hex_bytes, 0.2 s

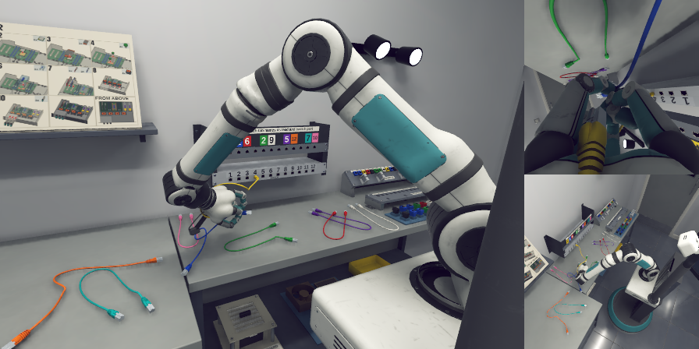R -64 343 776, 49 55 68, 10 -81 58, 3, tips 0 -6 140, -14 4 115, 5 7 138, -6 13 140, 20 7 90. Base. Camera 1308, 0 27 96, 100 -2 0

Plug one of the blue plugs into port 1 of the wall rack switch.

7E37F67DA852858659FFF800800800800800800800800800800800800800800800800800800
